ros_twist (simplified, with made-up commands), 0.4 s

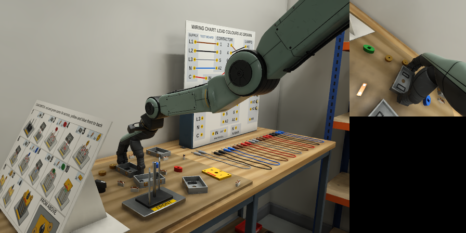R 771 282 31, 0 0 -100, 94 34 0, 83, tips 19 7 149, 31 109 150, 8 110 150, -13 48 76. Base. Camera -166 519 399, 90 -38 -19, -39 -92 2

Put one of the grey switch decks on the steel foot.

twist: {linear: {x: 0.001, y: 0.000, z: 0.045}, angular: {x: 0.00, y: 0.00, z: 0.00}}
gripper: {position: 0.068}
thumb: {thumb_x: -0.001, thumb_y: 0.003, thumb_z: -0.002}
index: {index_x: -0.001, index_y: -0.005, index_z: -0.003}
middle: {middle_x: 0.000, middle_y: -0.006, middle_z: -0.002}
ring: {ring_x: 0.000, ring_y: 0.003, ring_z: -0.010}
cmd_vel: {linear: {x: 0.000, y: 0.000}, angular: {z: 0.000}}
